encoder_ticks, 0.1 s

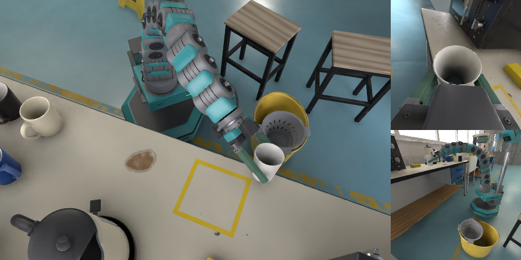R joints 15 6 -8 16 -121 -13 123, 792 76 875, 88 30 -38, 38 -91 17, 63. Torso joints 141. Camera 968 -201 1549, -45 19 -87, 39 92 0
2224,2117,1952,2233,670,1902,3444,63,141

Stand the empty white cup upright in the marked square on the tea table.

2281,2120,1950,2223,618,1887,3543,61,141
